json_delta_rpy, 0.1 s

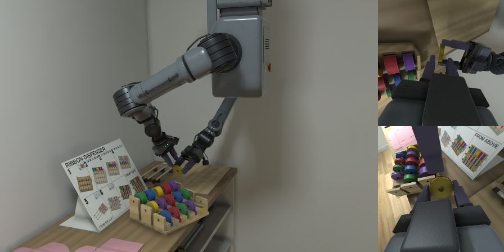R 320 -180 134, 41 74 -53, 87 -49 0, 57. L 339 -146 181, -26 -46 -85, -41 -74 53, 30. Base. Camera -230 1409 677, 29 -94 -20, -96 -29 -3

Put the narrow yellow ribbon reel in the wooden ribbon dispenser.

{"right": {"grip": 0.50}, "left": {"position": {"x": -3.2, "y": -5.0, "z": -10.0}}}
